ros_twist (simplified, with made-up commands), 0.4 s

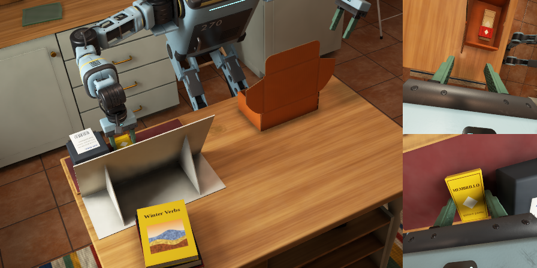R 478 -579 45, -1 1 -100, -1 -100 -1, 57. L 592 206 289, 0 -43 -90, -100 -1 0, 61. Base. Camera 1814 -822 1163, -71 28 -64, 43 90 -9

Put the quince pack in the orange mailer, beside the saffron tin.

right_twist: {linear: {x: 0.035, y: 0.148, z: 0.136}, angular: {x: 0.00, y: 0.00, z: 0.00}}
right_gripper: {position: 0.048}
left_twist: {linear: {x: 0.000, y: 0.000, z: 0.000}, angular: {x: 0.00, y: 0.00, z: 0.00}}
left_gripper: {position: 0.061}
cmd_vel: {linear: {x: 0.000, y: 0.000}, angular: {z: 0.000}}
